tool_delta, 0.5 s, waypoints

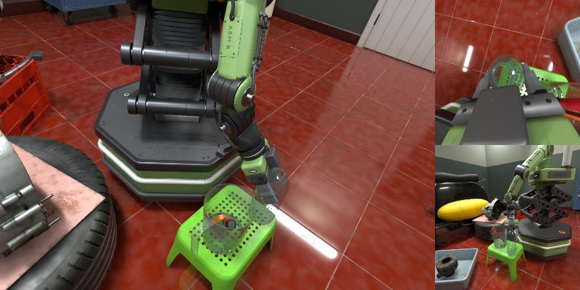R 201 502 411, 56 82 -15, -26 0 -96, 63. Camera 798, 8 67 74, 99 -12 0

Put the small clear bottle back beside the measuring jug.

R500500500500500500528
